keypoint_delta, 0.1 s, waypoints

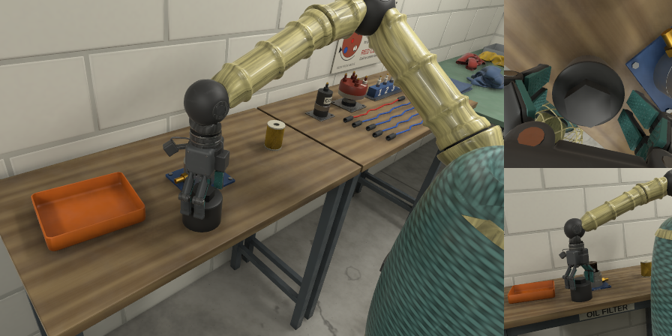R -53 516 641, 0 100 0, 28 0 96, 103. Camera 1428, 6 55 83, 99 -11 0

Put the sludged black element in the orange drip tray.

R500448500501499500499499500
